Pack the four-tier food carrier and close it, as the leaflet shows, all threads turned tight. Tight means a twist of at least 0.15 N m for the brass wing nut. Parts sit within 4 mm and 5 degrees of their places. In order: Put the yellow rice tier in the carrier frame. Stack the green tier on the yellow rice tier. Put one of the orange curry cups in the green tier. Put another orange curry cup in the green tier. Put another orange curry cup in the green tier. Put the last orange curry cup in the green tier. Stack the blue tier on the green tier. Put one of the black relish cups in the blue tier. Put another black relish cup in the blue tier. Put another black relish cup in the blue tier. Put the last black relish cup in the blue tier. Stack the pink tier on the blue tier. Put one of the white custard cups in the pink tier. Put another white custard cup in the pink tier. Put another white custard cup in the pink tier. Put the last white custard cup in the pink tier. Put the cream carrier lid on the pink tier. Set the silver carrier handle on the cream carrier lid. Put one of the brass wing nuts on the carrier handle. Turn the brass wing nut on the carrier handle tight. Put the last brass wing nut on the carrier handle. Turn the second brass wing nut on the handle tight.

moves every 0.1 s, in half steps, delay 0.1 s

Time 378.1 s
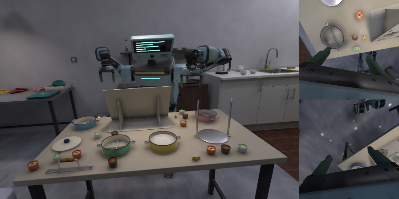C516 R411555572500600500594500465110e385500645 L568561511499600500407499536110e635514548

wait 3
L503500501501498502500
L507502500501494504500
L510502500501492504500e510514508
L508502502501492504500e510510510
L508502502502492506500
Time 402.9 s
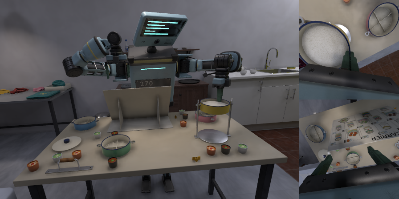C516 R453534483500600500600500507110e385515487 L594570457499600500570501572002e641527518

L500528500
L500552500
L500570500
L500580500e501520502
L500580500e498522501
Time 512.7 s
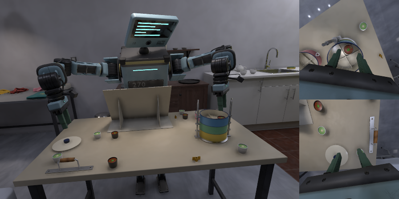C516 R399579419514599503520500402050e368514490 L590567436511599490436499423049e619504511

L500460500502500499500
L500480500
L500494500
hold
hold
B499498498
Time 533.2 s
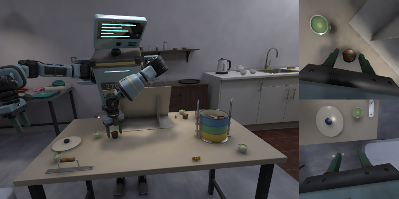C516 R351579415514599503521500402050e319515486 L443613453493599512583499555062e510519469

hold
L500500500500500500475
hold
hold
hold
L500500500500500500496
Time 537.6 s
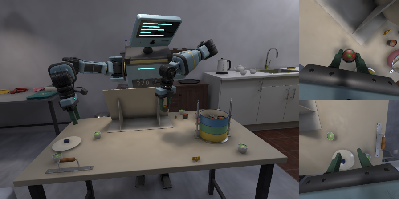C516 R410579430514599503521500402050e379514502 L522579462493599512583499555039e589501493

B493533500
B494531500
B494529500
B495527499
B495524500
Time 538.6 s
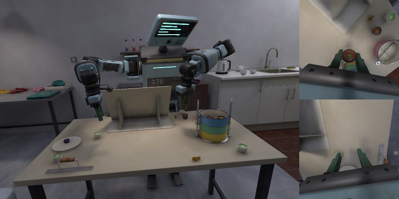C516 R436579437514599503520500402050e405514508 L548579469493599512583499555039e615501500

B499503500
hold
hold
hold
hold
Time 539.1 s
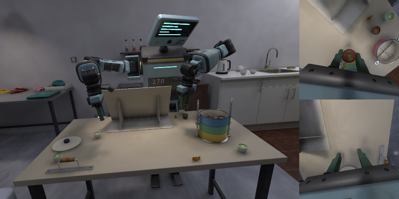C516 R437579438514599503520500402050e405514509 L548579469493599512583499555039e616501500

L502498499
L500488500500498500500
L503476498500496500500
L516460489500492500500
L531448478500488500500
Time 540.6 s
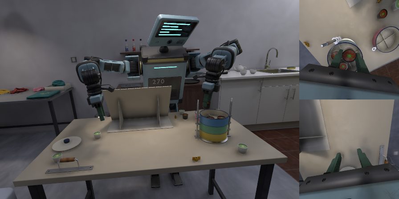C516 R437579438514599503520500402050e405514509 L574573451489599508564500577039e628502505

hold
hold
hold
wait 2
L501512497502500499500
L501526494
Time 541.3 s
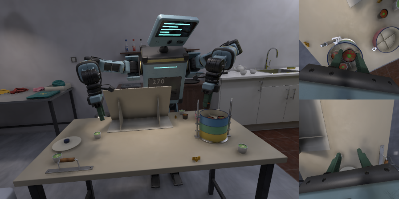C516 R437579438514599503520500402050e405514509 L574574451490599508564500577039e628502505

L502542496
L502554499
L501552502
L500542500e495514493
L500528500
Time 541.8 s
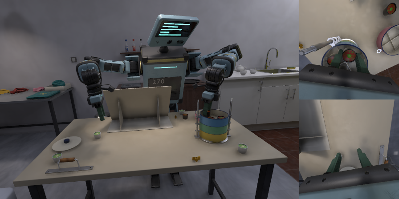C516 R437579438514599503520500402050e405514509 L575587451490599509564500577039e628508503

L500518500
hold
L500502500
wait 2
L500500500500500500511
hold
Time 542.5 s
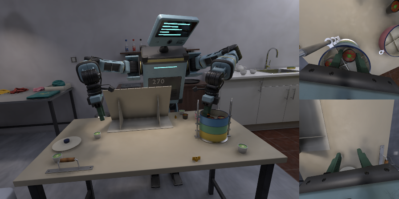C516 R437579438514599503520500402050e405514509 L575589451490599509564500577039e627509502

hold
hold
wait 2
L500486500
L500470500
L500454500
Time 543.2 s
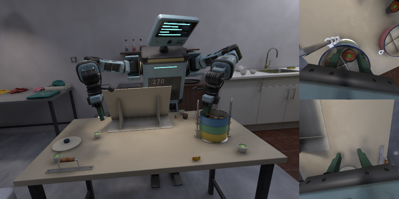C516 R437579438514599503520500402050e405514509 L575587451490599509564500577050e628508503

L499444503500498500500
Re500500500 L495448518499490498500e506462515
L487462538498480497500
L480476565495466493500
L477490589496452491500e513448532
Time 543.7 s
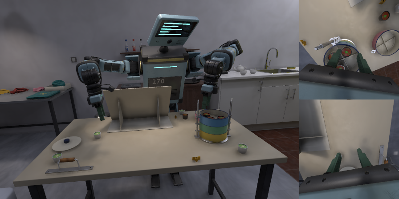C516 R437579438514599503520500402050e405514509 L573575457491599506555500584050e631498508

L474502599496442488500e501444529
L473516602498436487500e481448518
L475530598500434486500e464452508
L477542596501432484500
L477550594501432484500
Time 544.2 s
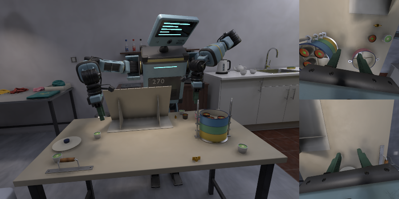C516 R437579438514599503520500402050e405515509 L566579483502600500501500600050e624485512

L477558594503432486500e425480479
L481560584504440488500e433504471
L485556569505454489500e462536463
L488544550504468495500e489550466
L493530529503482498500e507546475
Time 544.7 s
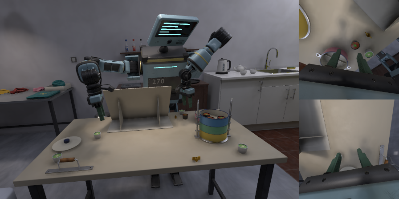C516 R437579438514599503520500402050e405514509 L560594506512599506450501587050e610488504

L496516515502490499500e507532485
hold
L498500501
hold
hold
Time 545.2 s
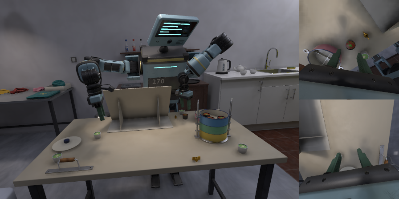C516 R437579438514599503520500402050e405514509 L559597508512599507445501583050e611492502

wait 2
L499510498500500500512e501512494
L497524499e505530487
L496540501500502500500e502552479
L494552499e503560476
Re498504501 L497550499e506562481
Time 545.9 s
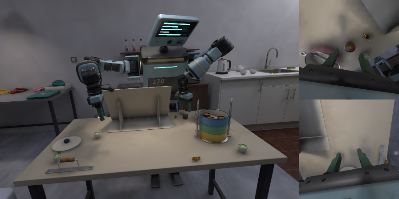C516 R437579438514599503520500402050e405514509 L558604508512599507445501584062e611502498

L500542500e505550487
L499528498e500532493
L499522503e501528494
L500510500e503516498
hold
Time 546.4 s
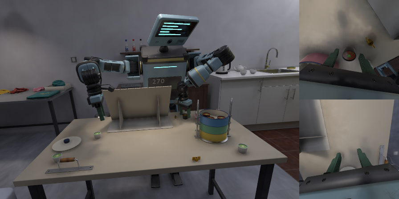C516 R437579438514599503520500402050e405515509 L558613508513599507445501584062e613512496

L500500500
hold
L500500500500500500475
hold
hold
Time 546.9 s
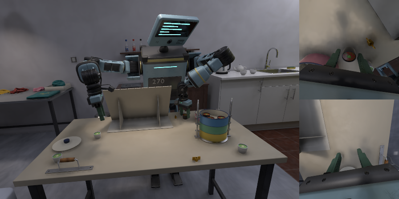C516 R437579438514599503520500402050e405515509 L558613508513599507445501584040e613512496

hold
L500500500500500500496
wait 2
L500486500
L502470499
L504454492
L509440482500498500500
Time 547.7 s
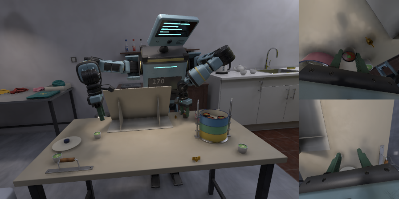C516 R437579438514599503520500402050e405515509 L558609508512599507445501584039e615508498

L520424462500496500500
L529414443500496500500
L535412432500496500500e550454541
L540416424500496500500e543464538
L542422420500494500500e534474532
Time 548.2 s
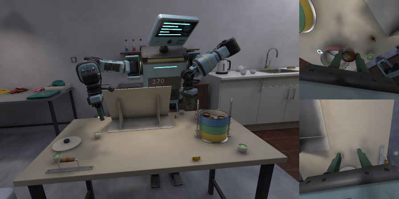C516 R437579438514599503520500402050e405515509 L566586494512599508442501582039e628496507

L544428416499494498500e526484523
L546436409499494498500e516488516
L549446405500494500500e508494509
L551460401500494500500e501506497
L551476399499496498500e491514487
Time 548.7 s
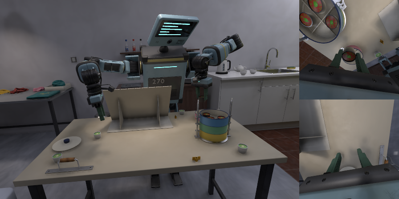C516 R437579438514599503520500402050e405515509 L579568470511599509438500578039e632494511

L546502409499496498500e484520480
L537526428
L524536454497498499500
L511532480
L502518496
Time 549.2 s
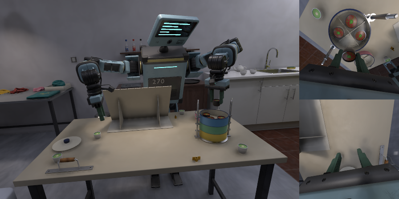C516 R437579438514599503520500402050e405515509 L589572451511599509435500576039e629501506

hold
hold
hold
L500502500
hold
hold
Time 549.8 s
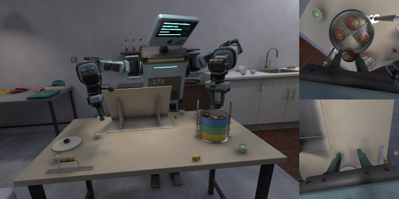C516 R437579438514599503520500402050e405515509 L589573451511599508435501576039e629501506

hold
L500510500502500499500
L500526500
L500542500
L500552500e496520491
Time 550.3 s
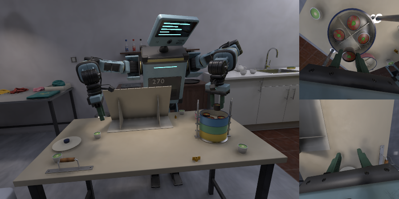C516 R437579438514599503520500402050e405515509 L589579451511599509435500576039e629504505

L500550500e494516492
L500542500
L500528500
L501518502
L502508499
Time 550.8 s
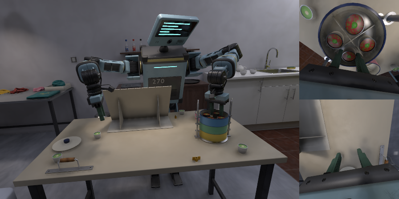C516 R437579438514599503520500402050e405515509 L589589451511599509435500576039e628508503

hold
hold
L500502500499500498511
hold
L500500500500500500500
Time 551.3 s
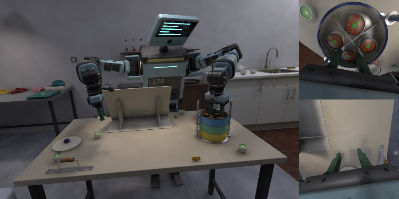C516 R437579438514599503520500402050e405515509 L589589451512599509435501576050e628508503

hold
hold
hold
L500484500
L500468500
L500450500500504500500
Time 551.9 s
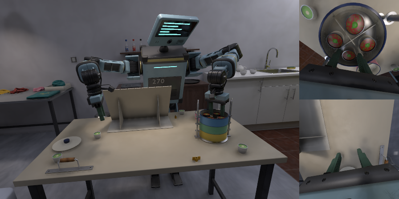C516 R437579438514599503520500402050e405515509 L589585451512599509435501576050e629506504

L501442504500512500500
L508448519500530500500e516470520
L514460531499552503500e534472532
L521472544501568504500e549484539
L523480547501580504500e554492543
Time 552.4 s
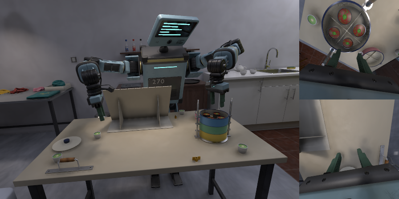C516 R437579438514599503520500402050e405514509 L592573457513599504468501595050e636500511

L524494549501584504500e554502543
L520500547501584504500e554504546
L519504545501584504500
L519510545502586503500
L518514543502586503500
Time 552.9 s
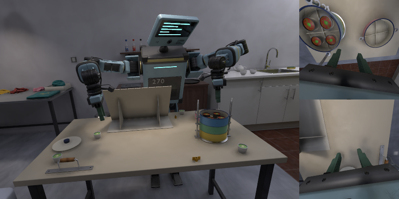C516 R437579438514599503520500402050e405515509 L598573470508600496546500589050e650502523

L517518542504584502500e539520539
L517520542505584504500e533516538
L516522540505586504500e533522538
L516526540504586502500e528524534
L519530541504584499500e523522530
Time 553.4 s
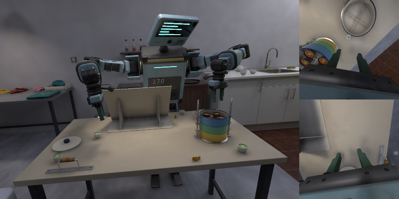C516 R437579438514599503520500402050e405515509 L603579481502600496596499527050e660509533

L519532541504584499500
L517538542506584501500
L517540539504576499500
L516538533502564499500
L510528525502544499500e510508515
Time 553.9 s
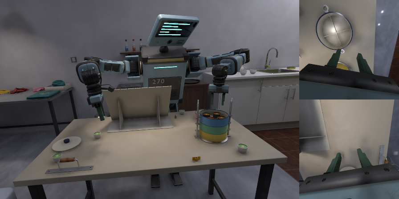C516 R437579438514599503520500402050e405515509 L608589492501600499590499456050e665516541

L506518515502526499500
L502508506
L501504502
L500500500500500500500
hold
L500500500
hold
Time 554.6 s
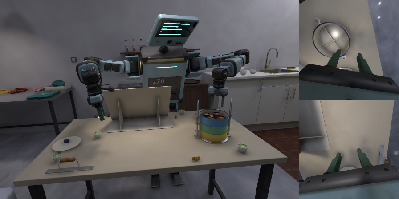C516 R437579438514599503520500402050e405515509 L609592494501600499584499445050e666516542

hold
L501512502500500500480
L501526502
L501544502501500502500
L501556502e499532491
L499556503e498532490
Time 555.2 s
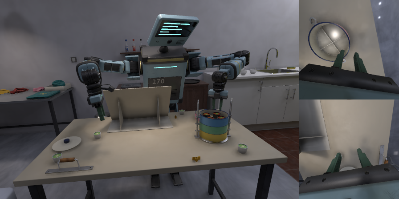C516 R437579438514599503520500402050e405515509 L609601494501600500584499445030e666521541

L498548501
L500534500
L500522500
L500510500
hold
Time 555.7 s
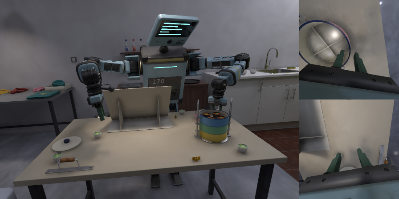C516 R437579438514599503520500402050e405515509 L609609494501600500584499445030e665524539

hold
hold
L500500500500500500470
hold
hold
hold
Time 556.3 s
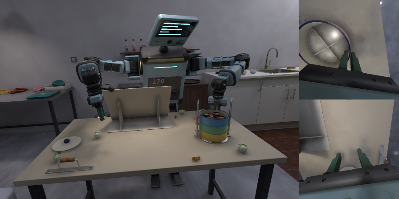C516 R437579438514599503520500402050e405515509 L609609495501600500584499445002e665524539

hold
hold
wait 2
L500486500
L499468498
L497448492500494500500
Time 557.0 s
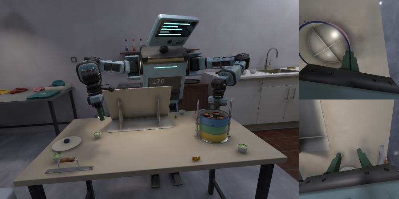C516 R437579438514599503520500402050e405515509 L609607495501600500584499445002e665523539

L494432485500486500500
L491414472500474500500
L485402461500462500500e489458484
L482396454500454500500e476450473
L481394448500450500500e474452469
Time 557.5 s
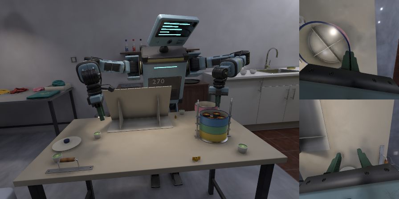C516 R437579438514599503520500402050e405515509 L606585488501600499594499467002e663514537

L478396440500446500500e468450464
L475404437501444502500e460448460
L474406431500444500500
L472410425500442500500
L469420417500442500500
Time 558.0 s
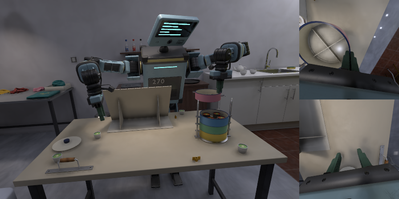C516 R437579438514599503520500402050e405515509 L599557470501600500598499519002e651500525

L465432407498446501500e427462444
L462454400497448499500e417470441
L461474395497452499500e409486436
L464502403498462501500e416504442
L470524418498470501500
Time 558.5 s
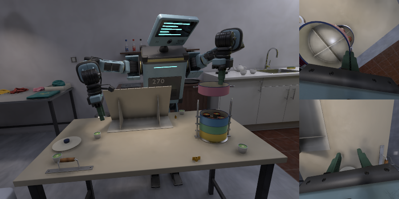C516 R437579438514599503520500402050e405515509 L589544444501600500577499564002e628495508

L481528445497480499500
L491524470499490498500
L498512487497496499500
hold
hold
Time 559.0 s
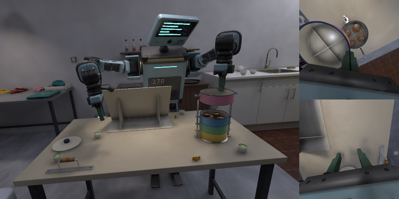C516 R437579438514599503520500402050e405515509 L585549434501600500568500574002e620498503

hold
hold
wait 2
L505500511
L511500526
L518500551499502503500
